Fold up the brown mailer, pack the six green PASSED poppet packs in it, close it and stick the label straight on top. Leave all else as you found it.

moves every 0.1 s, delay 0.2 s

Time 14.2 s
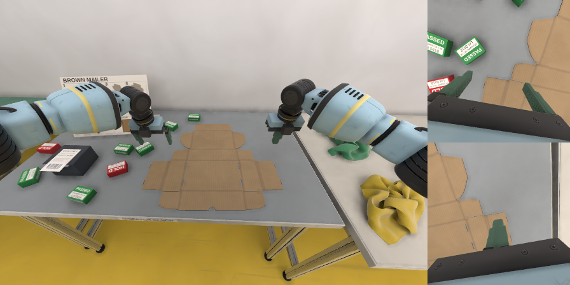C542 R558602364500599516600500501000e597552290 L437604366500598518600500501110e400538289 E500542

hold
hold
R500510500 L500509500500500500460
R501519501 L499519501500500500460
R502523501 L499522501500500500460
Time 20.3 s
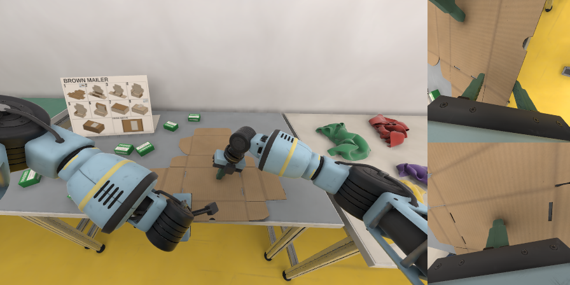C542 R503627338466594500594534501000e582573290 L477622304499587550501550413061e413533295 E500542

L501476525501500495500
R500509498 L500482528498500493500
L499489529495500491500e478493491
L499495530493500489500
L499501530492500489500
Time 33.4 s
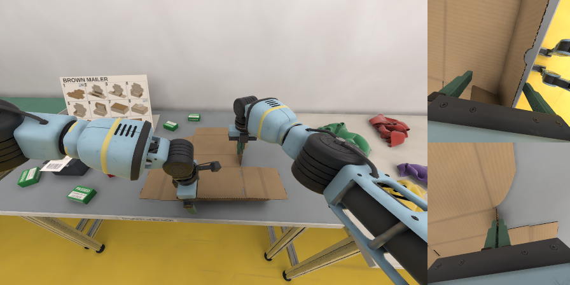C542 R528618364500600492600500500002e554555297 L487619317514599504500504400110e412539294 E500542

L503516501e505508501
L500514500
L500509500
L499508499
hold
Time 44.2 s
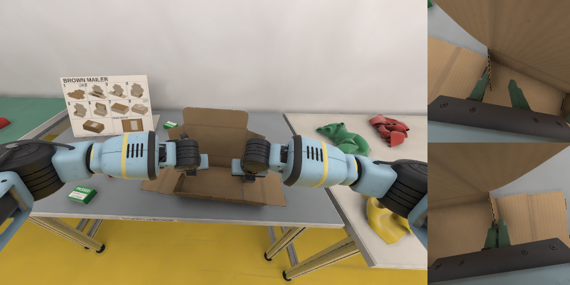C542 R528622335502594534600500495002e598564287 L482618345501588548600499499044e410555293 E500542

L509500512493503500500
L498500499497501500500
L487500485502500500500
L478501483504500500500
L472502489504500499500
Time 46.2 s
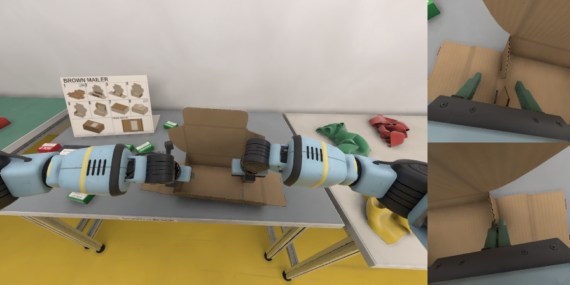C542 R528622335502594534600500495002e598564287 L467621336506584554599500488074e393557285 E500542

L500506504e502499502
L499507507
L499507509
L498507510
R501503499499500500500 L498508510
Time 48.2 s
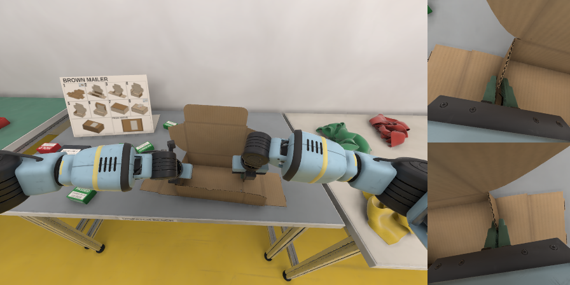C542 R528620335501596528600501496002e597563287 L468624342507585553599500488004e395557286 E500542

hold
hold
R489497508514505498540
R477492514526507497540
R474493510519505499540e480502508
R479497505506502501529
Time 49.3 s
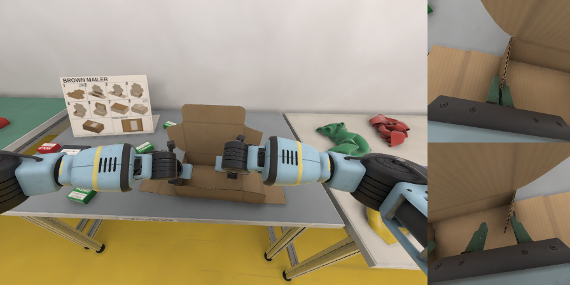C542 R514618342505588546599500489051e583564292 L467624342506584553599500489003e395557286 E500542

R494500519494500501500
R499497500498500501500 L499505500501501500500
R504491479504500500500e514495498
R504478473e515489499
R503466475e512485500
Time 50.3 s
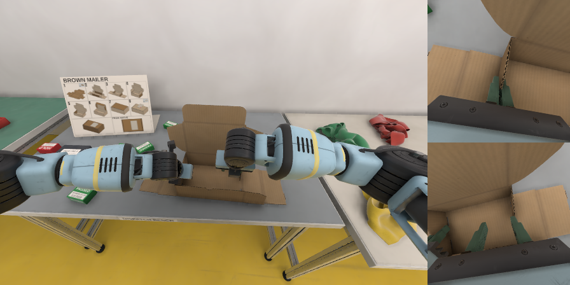C542 R519607329500592538599505490050e596560288 L468624342506584553599500489003e395557286 E500542

R535502460489499506500
R534502461489499507500
R531507464490499506500
R520522476493500504500
R510533491496500502500e511510485
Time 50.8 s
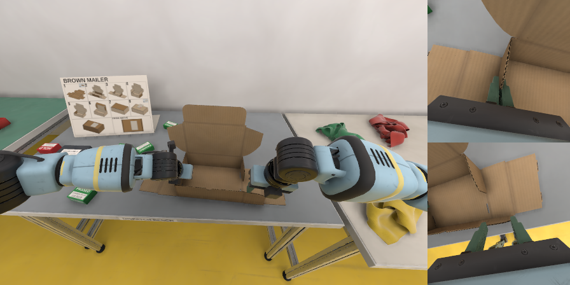C542 R537608307487597520598516490050e620561272 L467625342506584553599500489003e395557286 E500542

R508526514497500502500e504505494
R508511533496499504500
R500503537494498505500
R490502533492498505500
R479501527492499503500
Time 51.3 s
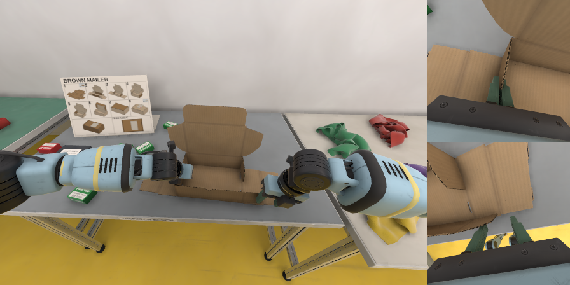C542 R543619312480597512597521490051e621564270 L467625342505584554599500489003e395557286 E500542

R472500520492499501500
R471500510492498499500
R472499502493499497500
R474499493496499496500e477498516
R476499486498500496500e482497512
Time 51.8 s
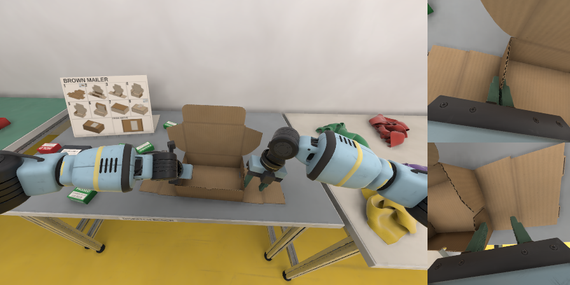C542 R531619322477597495597522489050e605566282 L467625342506584554599500490003e395557286 E500542

R482499482499500497500
R489499484501500498500
R502500501501500501500
R513502518501500503500
R523503521502501505500
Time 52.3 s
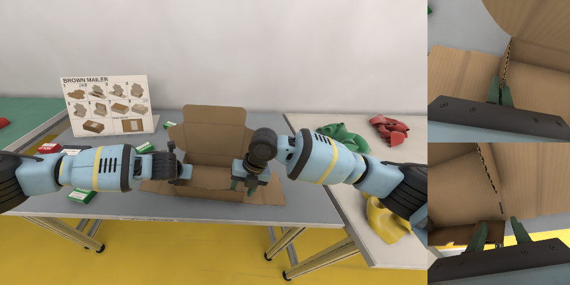C542 R521618315483598493598516490050e600565285 L468624342507584553599500488003e395557286 E500542

R528503513504501507500
R531502503506501507500
R532500497506504507500
R537496501499518507500e534494472
R540489508491532506500
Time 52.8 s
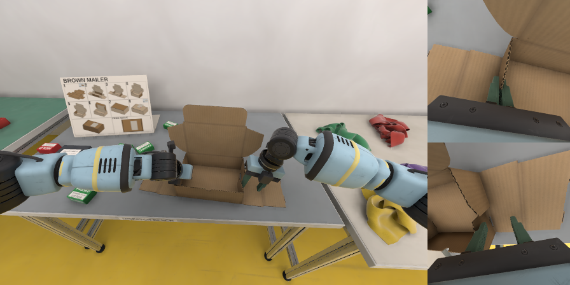C542 R535619322472596500595528489050e615566274 L467624342507584554599500488003e395557286 E500542

R540487510487538505500
R539489508485539506500
R533493503484538508500
R526496499484534508500
R514499499490520505500
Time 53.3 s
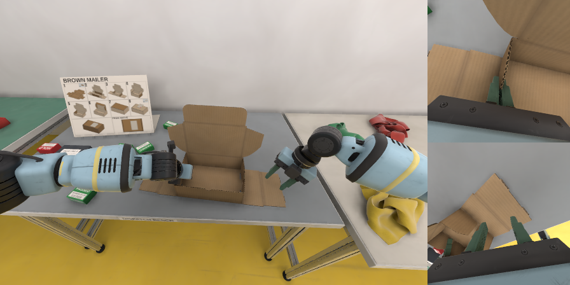C542 R557613325462592503566530431050e627562262 L467624342506584554599500488003e395557286 E500542

R504500500497507502500
hold
hold
hold
hold
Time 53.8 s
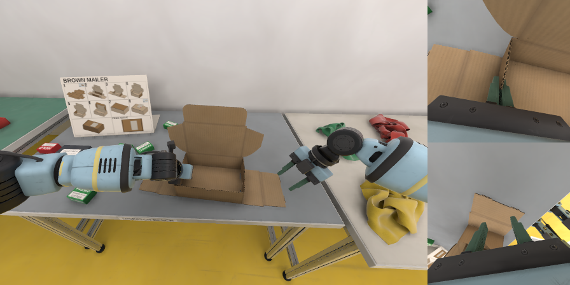C542 R562613324457590503544524413050e629562259 L467624342506584554599500488003e395557286 E500542

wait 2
R499501501
hold
R500500501
hold
R504501498495508503500
R511503494488522508500e510496486
R516504492484532511500
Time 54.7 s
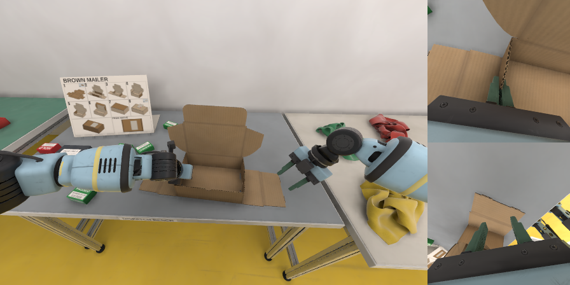C542 R562613324456590503542523412050e630562259 L467624342506584554599500488003e395557286 E500542

R517503492482536511500
R513502494485528509500
R506501498493513505500
R501500500
R500500500
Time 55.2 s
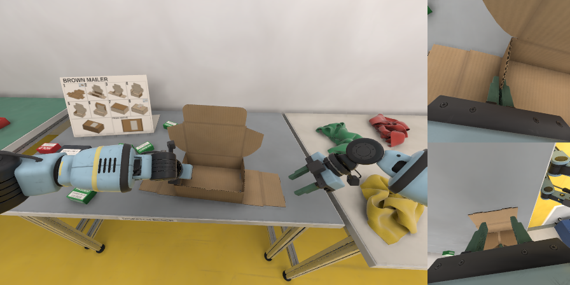C542 R570614320443582506489499401050e635560249 L467624342506584554599500488003e395557286 E500542

hold
hold
R499514500 L499502500500500499500
R499526500 L499499500500500497500
R499529500 L499498500500500496500
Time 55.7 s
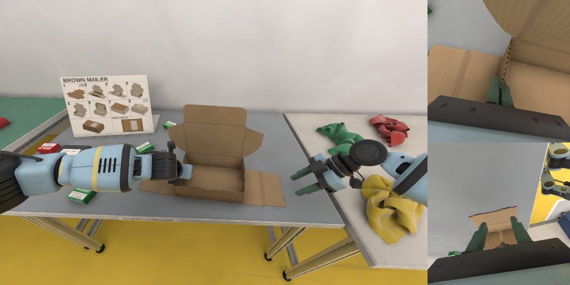C542 R570616320443582506489500401050e635561249 L467624342507584554599499488003e394557286 E500542

R499524500 L499498500500500495500
R499514499 L499499500500500496500
L500499500500500496500
R500502500
hold
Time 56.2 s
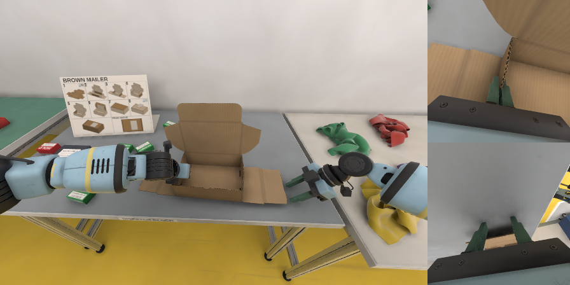C542 R569626320443582506489500401051e634565249 L467623342513584553599493488003e391558284 E500542

hold
R493502500
R487501501
R482499502
R482495501
R487490501 L500500501500500501500
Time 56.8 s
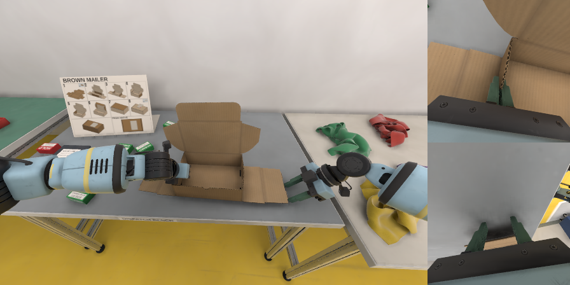C542 R566626321443582507488500401050e633566251 L467623342513584553599492488003e391558283 E500542

R492482501e500492504 L500500500500500502500
R488475501 L502500499500500503500
R482470502501499499500 L502501499501500504500
R474469503502495493500 L502501500501500504500
R470470504505489486500 L501501500500500503500
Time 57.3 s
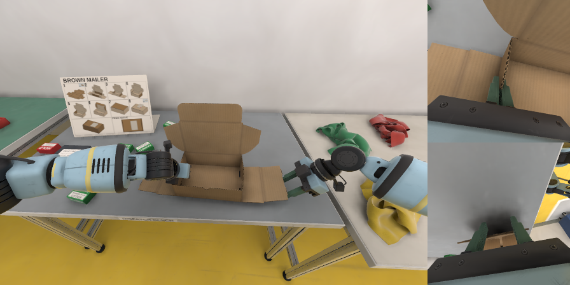C542 R559617321443582506489500401050e632563255 L467624342509584553599496488003e393557285 E500542

R469474505511480482500
R470478506516472480500
R469486506522468480500e474488532
R469493509528465482500e479490524
R469498510530462486500e484497516
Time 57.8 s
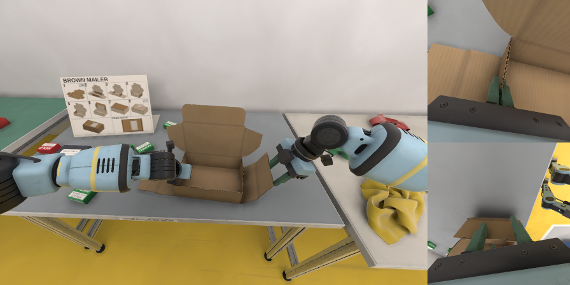C542 R543602324467594509525518405050e620557272 L467624342507584554599500488003e394557285 E500542

R470502512531459490500e489503509
R475508514529458495500e499508499
R480513513526459499500e506511492
R484515511520464501500
R486515508514471499500
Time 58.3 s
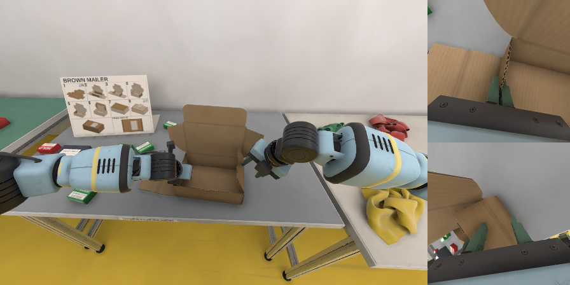C542 R527604332463584541584549476050e616559275 L467624342507584554599500487003e394557285 E500542

R489513506509483494500
R491512503506493490500
R494513501505501486500
R497515499505506483500
R501515498504509482500
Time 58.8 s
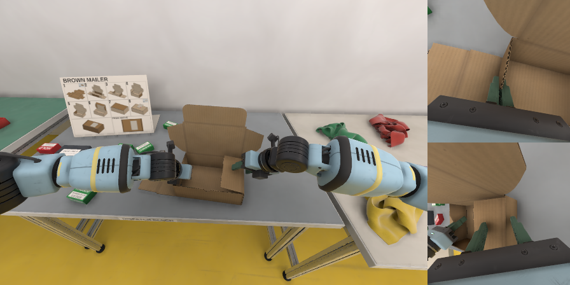C542 R522609334460581543591540509050e612562278 L467624342507584554599500488003e394557285 E500542

R504514498502511482500e474498518
R508513498502510484500
R511512498501508487500
R509508498500505492500
hold
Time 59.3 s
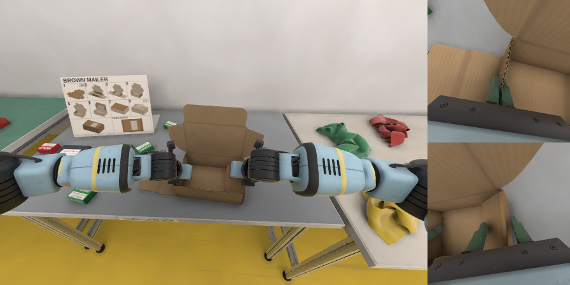C542 R523616333493585552599511495051e601562286 L467624342507584554599500488003e394557285 E500542

hold
hold
R503501499500502496460
R505500499501504493460
R504499500501503495460
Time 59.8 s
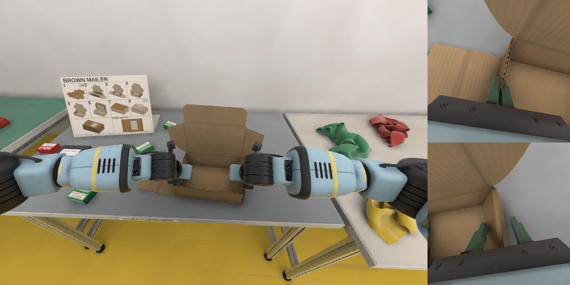C542 R525618333499585552600506492051e599562286 L467624342507584554599500488003e394557285 E500542

R505498500500501498469
R505498500 L497500500500499501500
R504498500
L497500501
hold
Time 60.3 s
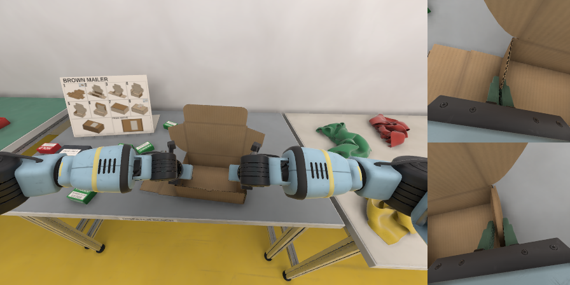C542 R526617332505585553599501489018e598562287 L468624342507584554599499488003e394557285 E500542

hold
hold
R503498499
R502497499
R502497500
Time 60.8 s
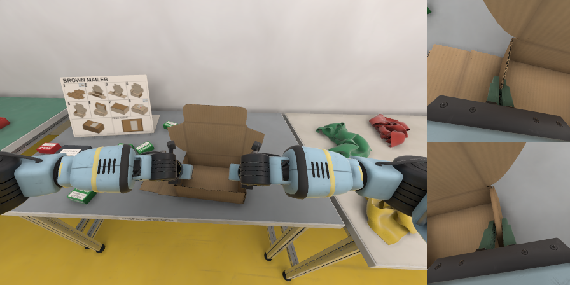C542 R526617332505585552599501489015e598562287 L468624342507584554599499488003e394557285 E500542

hold
hold
hold
R501506499500499500497
R501513499
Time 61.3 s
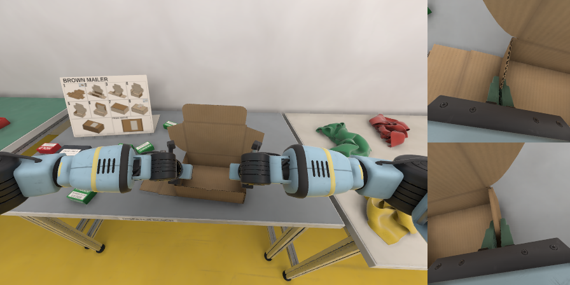C542 R527616333506585552599500488010e598561287 L468624342507584554599499488003e394557285 E500542

R501517499
R501522499499499499507
R501527499e498509499
R501521500e499506499
R501514500e501505498
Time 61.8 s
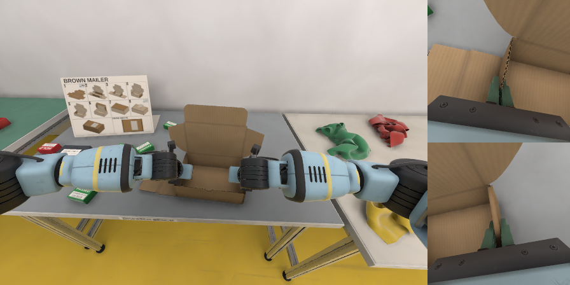C542 R526621333506585553599500489010e597565287 L468624342506584554599500488003e395557286 E500542

hold
hold
hold
R502507501501499500490 L499501501500500500540
R502505501 L499500501500500500540
L500498501500500500540
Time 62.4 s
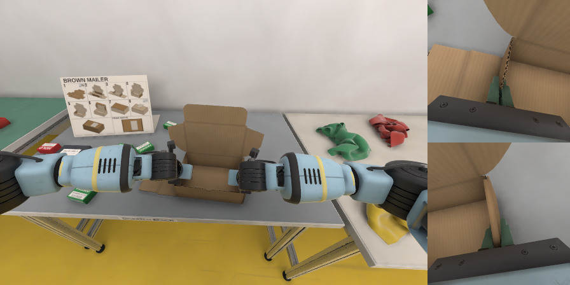C542 R526624332506585552599500489010e597565287 L467624342506584554599500488003e395557286 E500542

L501495501500500500532
L498488501e497490500
L494479500499500500500e493484498
L490468497493500501500e490477497
L484463494486498500500e489473496
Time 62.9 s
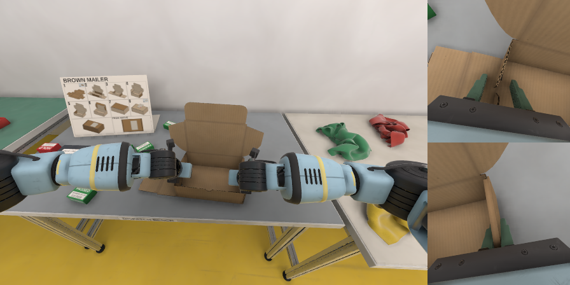C542 R526624332506585552599500489009e597565287 L466620342506584554599500489050e393553285 E500542

R502504501501500500500 L477470494481491495500e485479492
L469481496479482489500e483489489
L463492498477475485500
L460499499476472483500
L459502500475472483500
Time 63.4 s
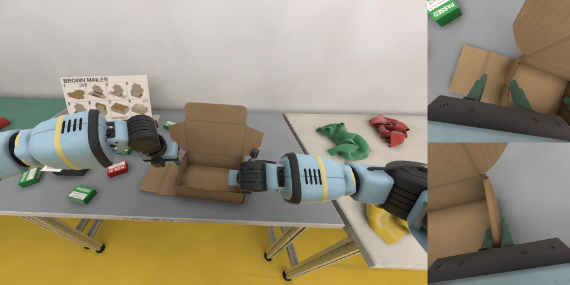C542 R526624332506585552599500489009e597565287 L454605339509596528599488509050e384545280 E500542

L461502500476471483500
L466504499478469484500
L471507498479468486500
L476511496480467488500e491506491
L480513496480466490500e491508489
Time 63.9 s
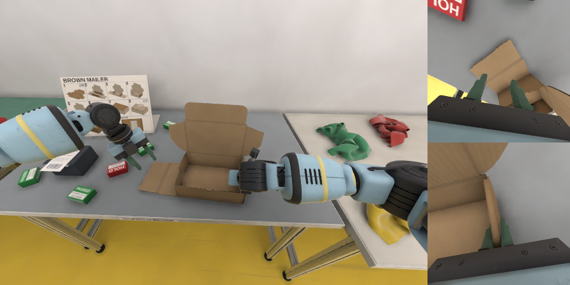C542 R526624332506585552599500489009e597565287 L433606339535594496570477568050e376551273 E500542

L482514496481465490500e490510488
L483514496482467491500
L489508498489480494500
hold
hold
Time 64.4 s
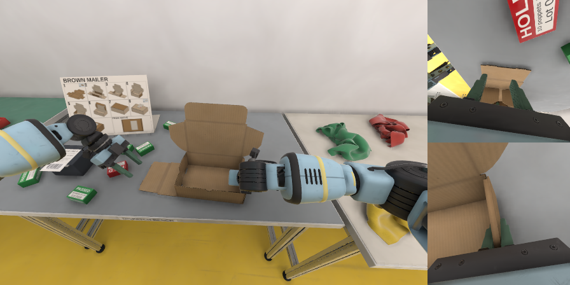C542 R527624332506585552599500489009e597565287 L422613336556583493513499599050e372555267 E500542

hold
hold
hold
R501503500501500501500 L500513500
R501502500501500503500 L499526500
R501501501502500504500 L499530500
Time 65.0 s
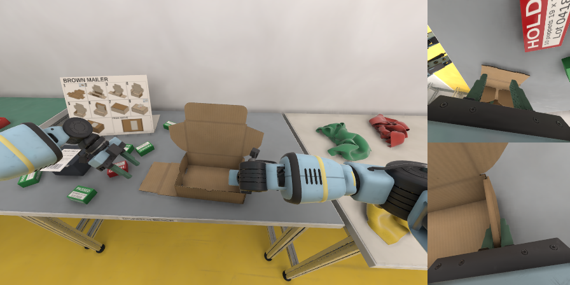C542 R527624332506585552599500489009e597565287 L422615336557582494512500599050e372556267 E500542

R501500501502500505500 L500524500
R501500501502499505500 L500514500
R501500500501499504500
hold
hold
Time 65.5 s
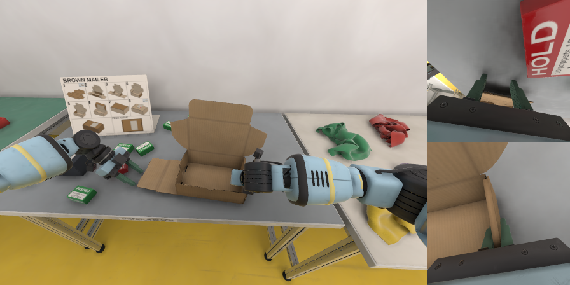C542 R527623332499585553599507489009e601566284 L422626336557582493512500599050e373560267 E500542

hold
hold
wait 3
L507499499
L514498498
L516497498
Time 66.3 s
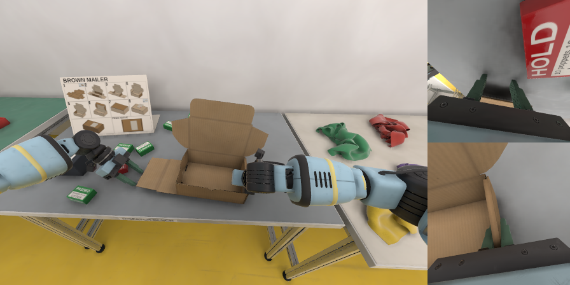C542 R527623332499585553599508489009e602566284 L423625336557582493512500599050e373560267 E500542

L514495498
R499500501501500499500 L511489499e500492502
R499500501500500498500 L509482499
R499501501500500497500 L513476499
R499502500500500496500 L519472498500501501500
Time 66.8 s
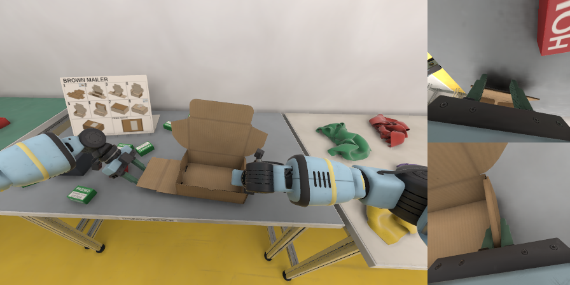C542 R527624332500585553599506489009e601566285 L430620335557582494512500599050e373558268 E500542

R499503500500501496500 L526469497503505506500
R499504500501501497500 L530470496508511512500
R500504500501500498500 L532474497514520515500
L530480499519528516500e515480517
L531487500526532514500e512483513
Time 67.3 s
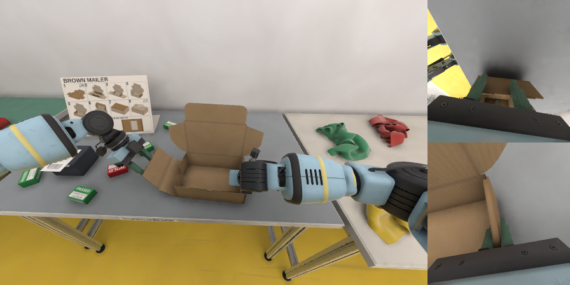C542 R527624333506585552599500489009e598565287 L443605334542591496529491595050e376549273 E500542

L532492502531534511500
L532497504532537507500
L532502506532541503500
R500504500 L527508508528541498500e496512496
L521513509524540495500e496515495
